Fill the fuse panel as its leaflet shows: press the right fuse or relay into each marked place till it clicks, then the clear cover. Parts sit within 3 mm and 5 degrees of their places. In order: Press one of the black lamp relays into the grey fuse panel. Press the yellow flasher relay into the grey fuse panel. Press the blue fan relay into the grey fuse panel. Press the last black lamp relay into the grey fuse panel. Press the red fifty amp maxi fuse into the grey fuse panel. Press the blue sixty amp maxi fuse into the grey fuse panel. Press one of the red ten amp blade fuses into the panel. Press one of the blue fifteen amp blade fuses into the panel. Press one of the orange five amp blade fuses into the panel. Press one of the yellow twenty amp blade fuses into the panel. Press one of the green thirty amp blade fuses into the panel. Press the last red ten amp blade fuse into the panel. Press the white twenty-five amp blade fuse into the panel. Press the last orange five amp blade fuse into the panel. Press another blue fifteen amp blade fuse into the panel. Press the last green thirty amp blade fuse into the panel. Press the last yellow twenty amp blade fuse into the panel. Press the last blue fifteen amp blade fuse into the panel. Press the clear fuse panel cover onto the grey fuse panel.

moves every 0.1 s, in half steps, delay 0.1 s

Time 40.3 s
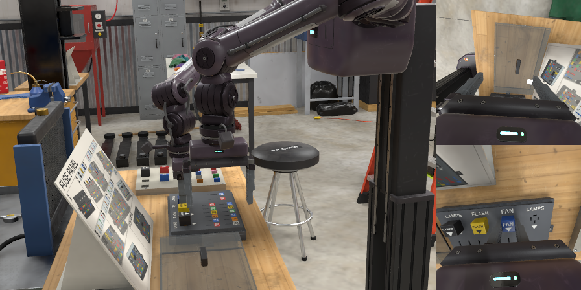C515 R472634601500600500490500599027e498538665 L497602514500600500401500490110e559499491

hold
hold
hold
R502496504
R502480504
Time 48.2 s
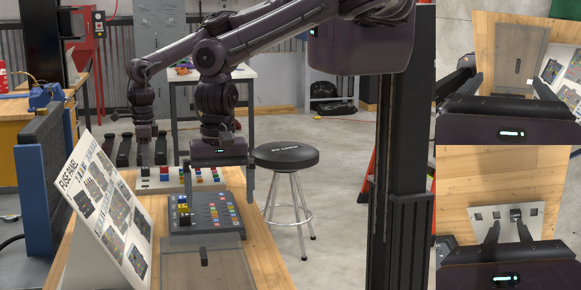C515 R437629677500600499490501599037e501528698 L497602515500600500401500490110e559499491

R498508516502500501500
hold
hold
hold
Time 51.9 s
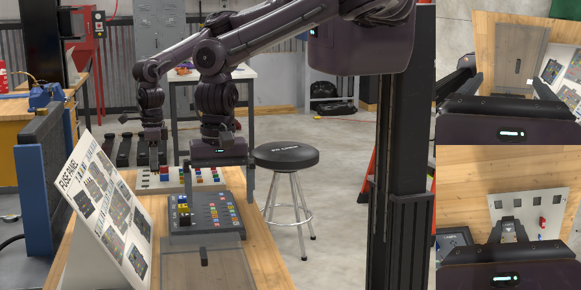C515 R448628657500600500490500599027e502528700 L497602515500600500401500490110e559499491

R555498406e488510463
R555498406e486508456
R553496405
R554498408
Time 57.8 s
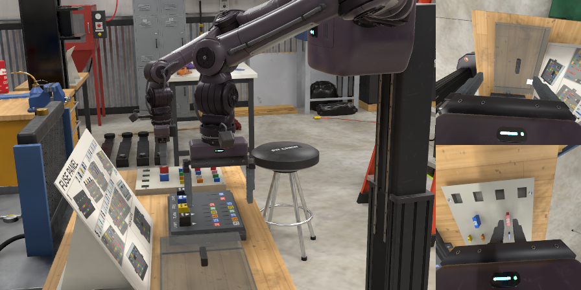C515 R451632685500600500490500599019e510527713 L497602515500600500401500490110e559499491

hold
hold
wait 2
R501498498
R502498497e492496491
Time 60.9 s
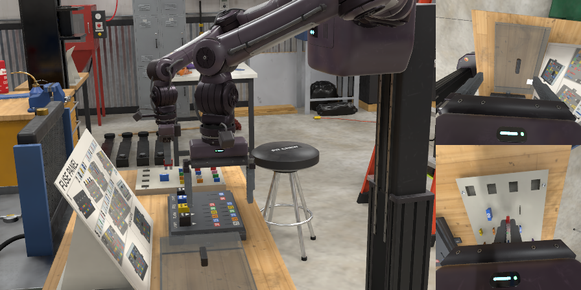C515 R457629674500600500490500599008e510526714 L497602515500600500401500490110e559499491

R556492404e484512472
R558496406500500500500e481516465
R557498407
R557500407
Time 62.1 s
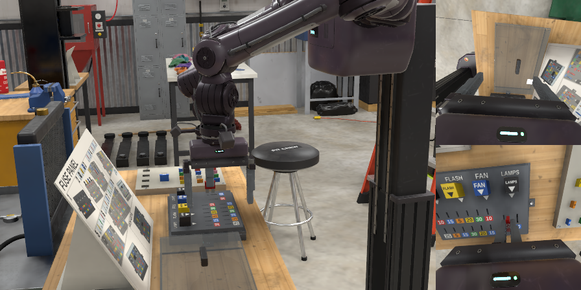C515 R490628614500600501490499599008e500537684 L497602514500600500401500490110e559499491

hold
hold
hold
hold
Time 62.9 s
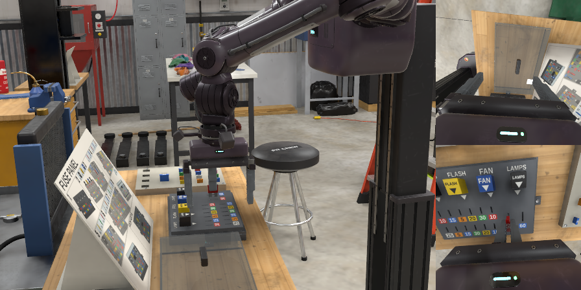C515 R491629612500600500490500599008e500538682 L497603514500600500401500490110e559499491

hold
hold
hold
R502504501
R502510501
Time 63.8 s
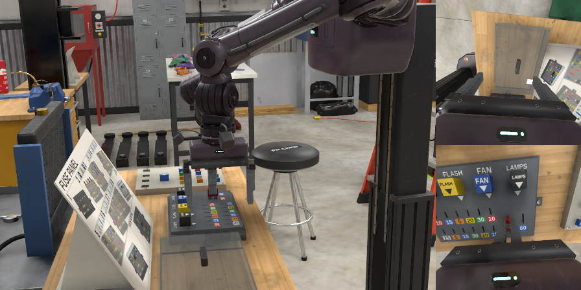C515 R491632612500600500490500599008e501539682 L497602514500600500401500490110e559499491

R502518504
R502520504
hold
hold
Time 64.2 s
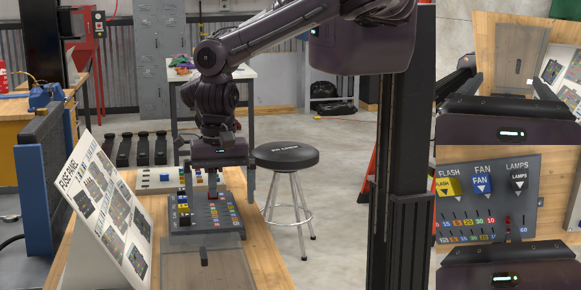C515 R491635613500600500490500599008e501540682 L497602514500600500401500490110e559499491

R502502504
R502496504
hold
hold
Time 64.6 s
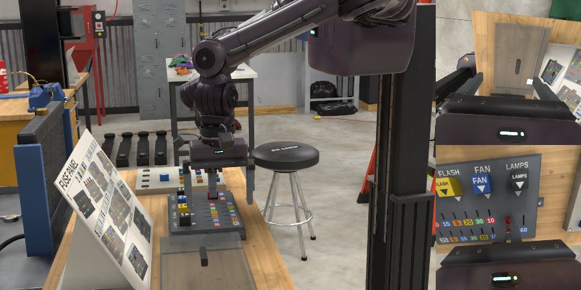C515 R491635613500600500490500599008e501540682 L497603514500600500401500490110e559499491

R503494502
hold
R503494502500500500511
hold
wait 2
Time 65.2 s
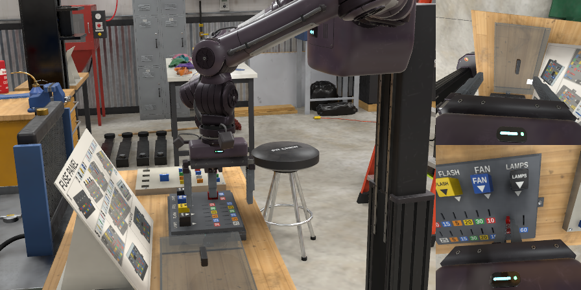C515 R491634613500600500490500599008e501540682 L497603514500600500401500490110e559499491

hold
R500498503
R500498503
R500484503
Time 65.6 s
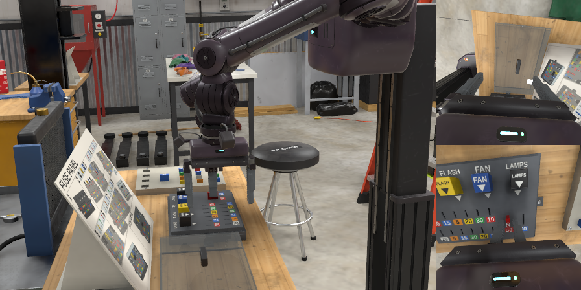C515 R491634613500600500490500599019e501540682 L497602514500600500401500490110e559499491

R498470506
R487472523
R473482545
R457490563
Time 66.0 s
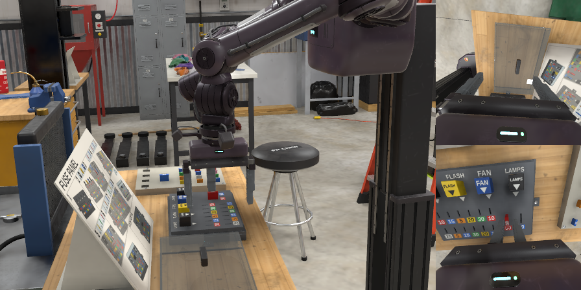C515 R490629614500600500490500599019e501538684 L497603514500600500401500490110e559499491

R444498576e503476545
R441502583
R441502583
R441502583
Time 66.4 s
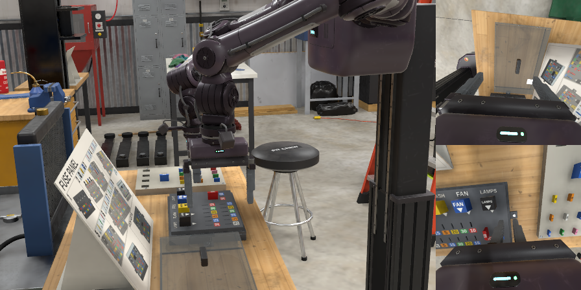C515 R478628630500600500490500599019e502533695 L497602514500600500401500490110e559499491

R441502583
R442502582
R442502582
R446504577e498488506
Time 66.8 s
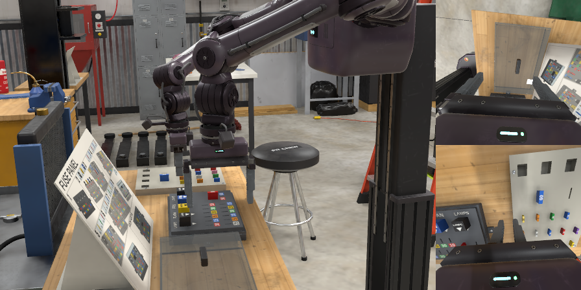C515 R465629648500600500490500599019e505530704 L497602514500600500401500490110e559499491

R452506569e494490498
R466510547
R481514528
R493508512
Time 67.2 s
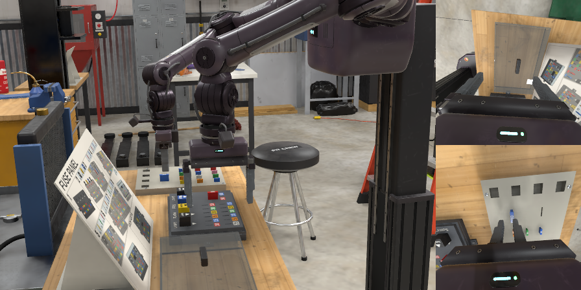C515 R454631663500600500490500599019e505528705 L497602515500600500401500490110e559499491

hold
hold
hold
hold
R503500500
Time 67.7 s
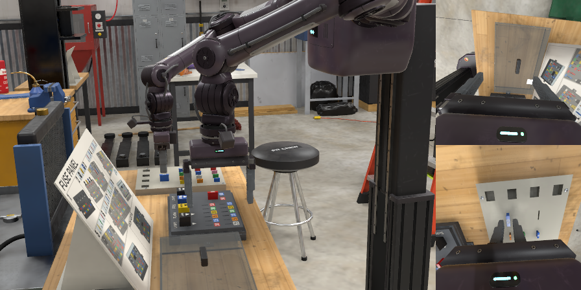C515 R453632664500600500490500599019e505529705 L497602514500600500401500490110e559499491

hold
hold
R504498501
hold
hold
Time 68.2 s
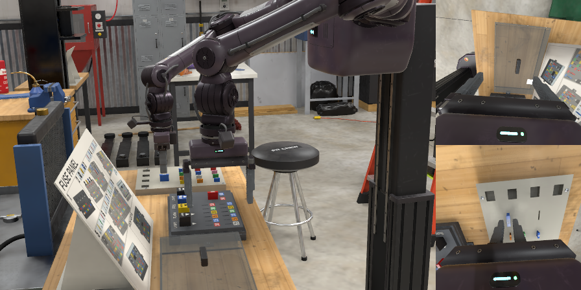C515 R453632664500600500490500599019e505529705 L497602514500600500401500490110e559499491

R503506500
R503514500
R502518501
R502518501
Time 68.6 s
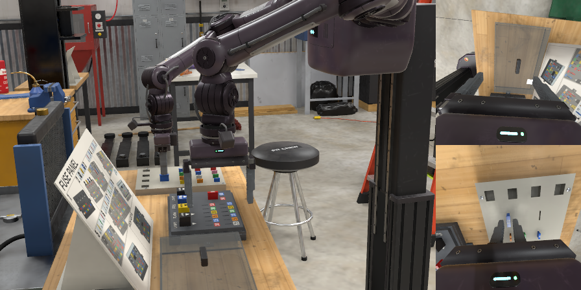C515 R453634664500600500490500599019e505530704 L497602515500600500401500490110e559499491

R504516501
R504510501
hold
R502500501
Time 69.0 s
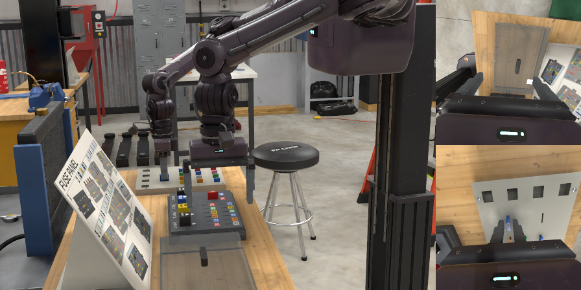C515 R453638664500600500490500599019e505531703 L497602515500600500401500490110e559499491

R502500501500500500481
R503498500
hold
hold
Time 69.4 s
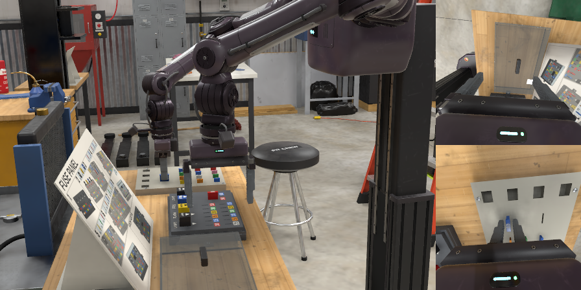C515 R453638664500600500490500599019e505532703 L497602515500600500401500490110e559499491

R502498501
hold
R502496501
R502480501
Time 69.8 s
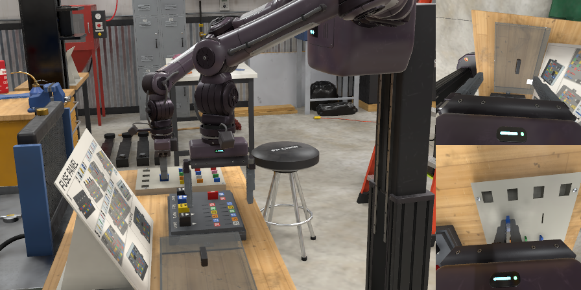C515 R453638664500600500490500599008e505531703 L497602515500600500401500490110e559499491

R505462496
R520462480
R539472462
R556480440
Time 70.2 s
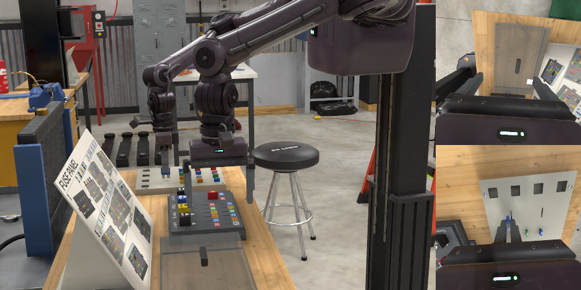C515 R455631661500600500490500599008e505529705 L497602515500600500401500490110e559499491

R569488427e493504487
R574492421e490506480
R572492419
R574494421
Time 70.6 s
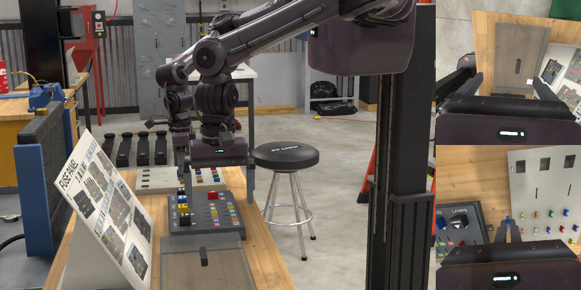C515 R470629645500600500490500599008e505530704 L497602514500600500401500490110e559499491

R574494421
R570494425
R561498434
R547506453e491512460
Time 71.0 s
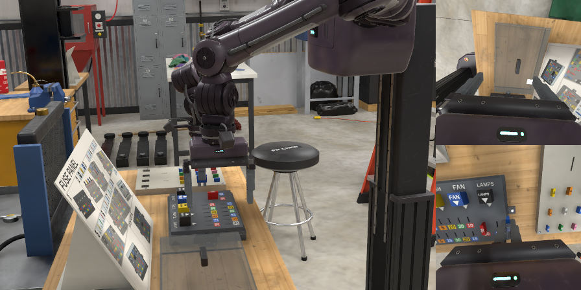C515 R485628627500600500490500599008e503535696 L497602514500600500401500490110e559499491

R529510472
R513508487
hold
hold
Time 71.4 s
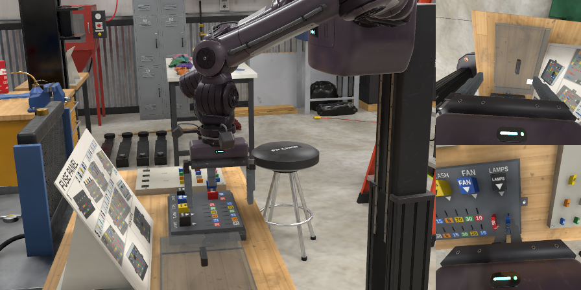C515 R490630621500600500490500599008e502537690 L497603514500600500401500490110e559499491

hold
hold
hold
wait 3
R502504504
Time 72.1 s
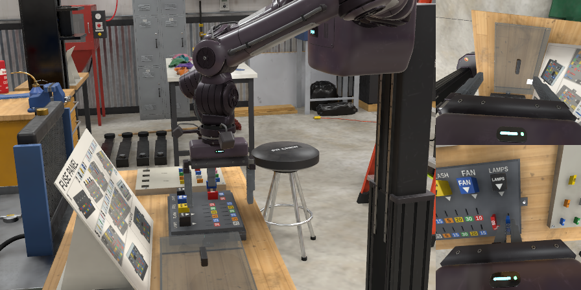C515 R490630621500600500490500599008e502537690 L497603514500600500401500490110e559499491

R502510504
R503512502
R503512502
R503514502
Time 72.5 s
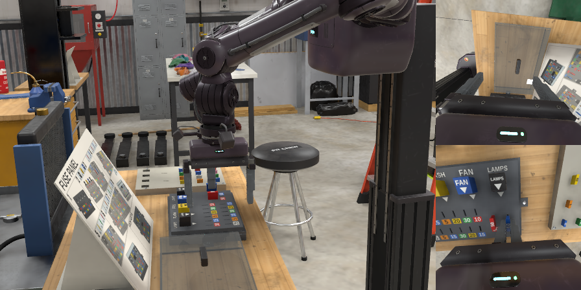C515 R490632622500600500490500599008e502538690 L497602514500600500401500490110e559499491

R502516504
R502518504
R502520504
hold
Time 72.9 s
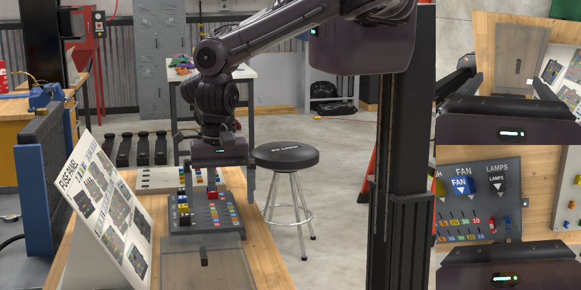C515 R490634622500600500490500599008e502539690 L497602514500600500401500490110e559499491

hold
R502504504
R502496504
hold
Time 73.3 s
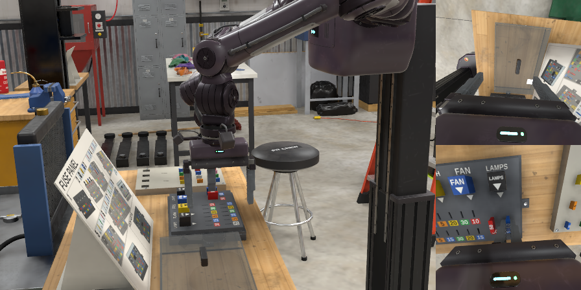C515 R490634622500600500490500599008e503539690 L497603514500600500401500490110e559499491

hold
hold
hold
R503496502500500500511
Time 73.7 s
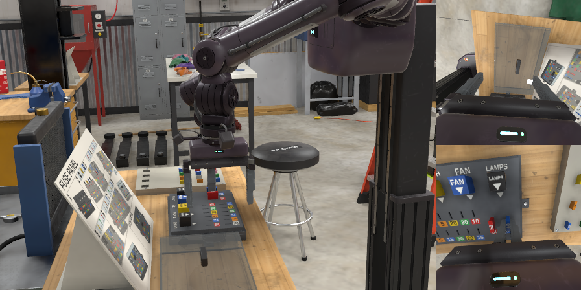C515 R490634622500600500490500599008e503539690 L497602514500600500401500490110e559499491

hold
hold
hold
hold
hold
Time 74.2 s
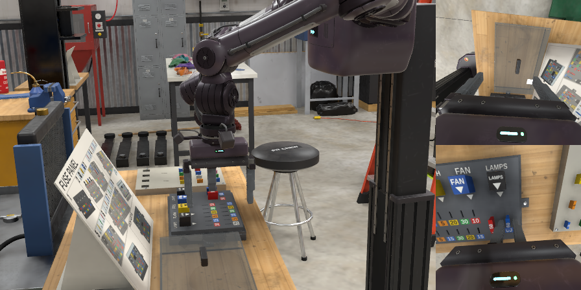C515 R491634622500600500490500599019e503539690 L497602514500600500401500490110e559499491

R500496503
R500482503
R501470506
R502472527
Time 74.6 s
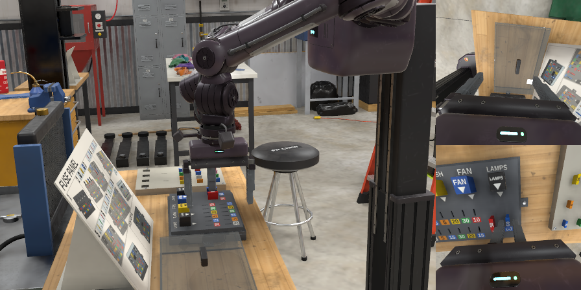C515 R490631622500600500490500599019e502538691 L497603514500600500401500490110e559499491

R503482555500500500495
R502494582
R501502600e530476576
R501506607e534470577
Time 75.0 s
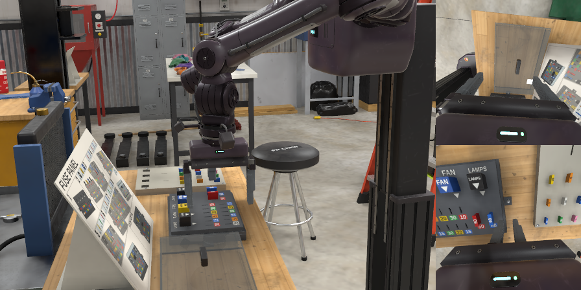C515 R491629635500600500490500599016e505535701 L497603514500600500401500490110e559499491

R499506606
R500506604
R502506605
R502506605
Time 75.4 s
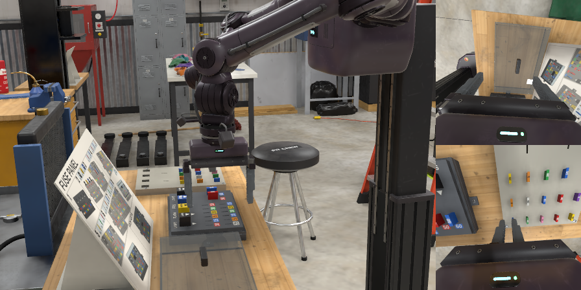C515 R490630659500600500490500599014e515529718 L497602515500600500401500490110e559499491

R502506602
R501508597
R501510587
R501514561
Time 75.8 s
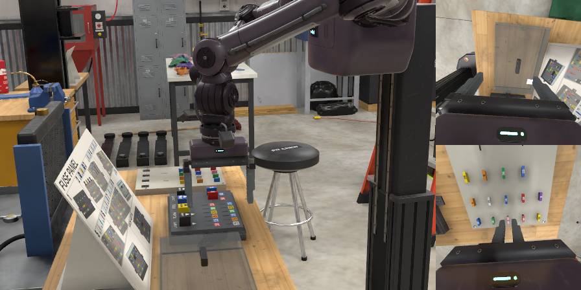C515 R491632681500600500490500599014e527522730 L497602515500600500401500490110e559499491

R500514536
R502510517
R502502504
hold
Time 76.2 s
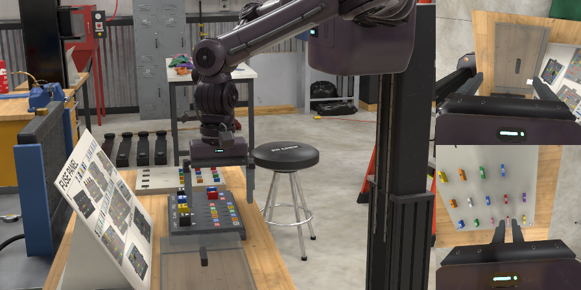C515 R490635688500600500490500599014e531521733 L497602515500600500401500490110e559499491

hold
hold
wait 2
R502498497
hold
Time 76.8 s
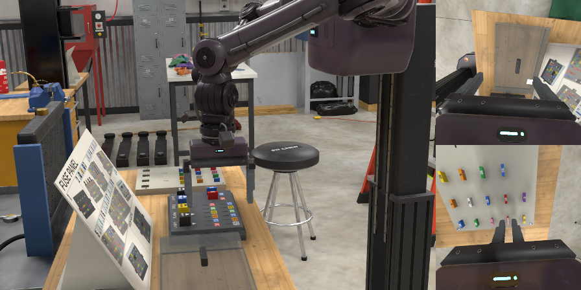C515 R490635688500600500490500599014e531520733 L497602515500600500401500490110e559499491

hold
hold
R503510500
R503520500
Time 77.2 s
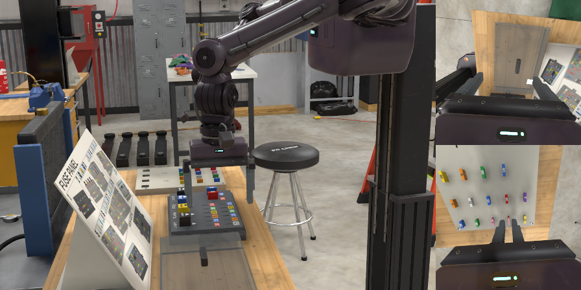C515 R490635688500600500490500599014e531521733 L497602515500600500401500490110e559499491

R503522500
R502518501
hold
hold
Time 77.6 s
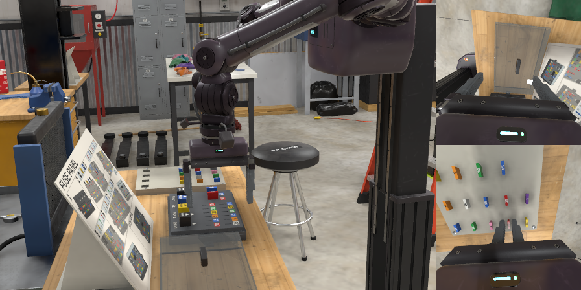C515 R490639688501600500490500599014e530523732 L497602515500600500401500490110e559499491

R501498498500500500486
hold
hold
hold
hold
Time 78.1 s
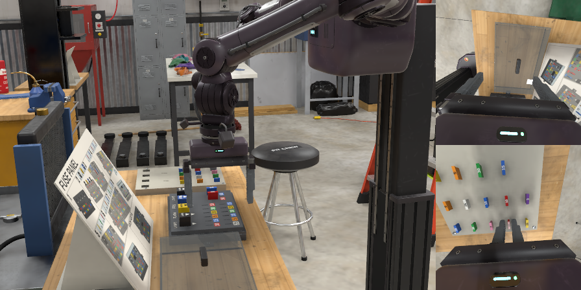C515 R490639688501600500490500599007e529523731 L497602515500600500401500490110e559499491

hold
R503496500
R503482500
R502466494
R503466467e485492493
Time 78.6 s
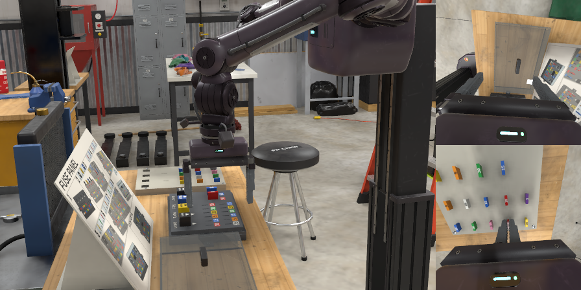C515 R490638688500600500490500599005e530522732 L497602515500600500401500490110e559499491

R503476434
R500482409502500501500
R502486396
R500488392
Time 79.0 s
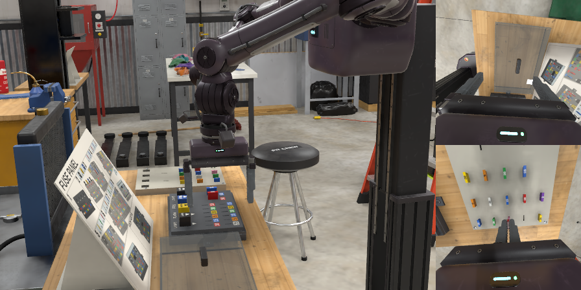C515 R490632675500600500490500599005e525523728 L497602515500600500401500490110e559499491

R500488392
R502488393e443528426
R504488394e446524420
R505488392e450526414
